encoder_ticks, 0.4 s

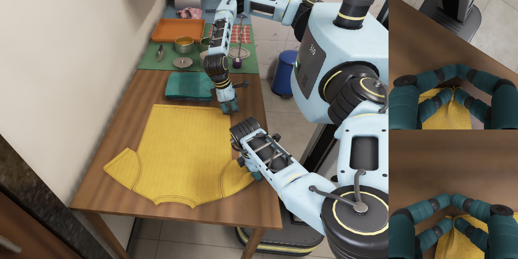R joints 98 29 -117 114 108 -70 -14, 305 -76 20, -34 0 -94, 0 100 -1, 0, tips 19 -9 127, 19 4 125, -19 9 127, -19 -8 126. L joints 98 77 -124 143 91 -71 4, 227 200 20, -29 -18 -94, -53 85 0, 0, tips 19 8 126, 19 -2 124, -19 -8 126, -19 8 126. Torso joints 641. Base. Camera 370 644 658, 9 -68 -72, -99 -11 -2
3168,2381,713,3350,3280,1256,1890,0,19,-9,127,19,4,125,-19,9,127,-19,-8,126,3165,2919,639,3670,3082,1245,2090,0,19,8,126,19,-2,124,-19,-8,126,-19,8,126,641,0,0,2048

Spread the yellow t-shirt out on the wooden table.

3162,2368,717,3339,3281,1256,1894,0,19,-7,127,19,-1,125,-19,2,125,-19,0,125,3163,2916,639,3668,3082,1247,2090,4,19,11,129,19,-5,127,-19,-6,127,-19,7,127,641,0,0,2048
